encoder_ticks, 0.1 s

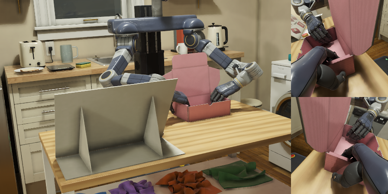R joints 36 62 -70 62 108 -94 -61, 461 -116 32, -40 16 -90, 0 98 17, 25, tips 16 27 124, 18 67 125, 4 67 125, -13 68 122, -28 69 109. L joints 32 57 -60 61 100 -99 -60, 464 108 33, -41 -16 -90, 1 98 -17, 14, tips 18 -36 120, 23 -67 125, 4 -65 124, -12 -66 121, -28 -68 108. Torso joints 483. Base. Camera 1920 -873 494, -90 37 -23, 39 92 -5
2458,2748,1246,2750,3277,977,1357,25,16,27,124,18,67,125,4,67,125,-13,68,122,-28,69,109,2412,2698,1360,2740,3181,925,1370,14,18,-36,120,23,-67,125,4,-65,124,-12,-66,121,-28,-68,108,483,0,0,2048

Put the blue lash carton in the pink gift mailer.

2459,2754,1254,2757,3281,972,1364,26,15,26,124,21,67,125,4,67,125,-13,68,122,-28,70,109,2414,2704,1368,2749,3186,922,1380,17,17,-32,122,23,-66,125,4,-66,124,-12,-67,121,-28,-69,109,483,0,0,2048
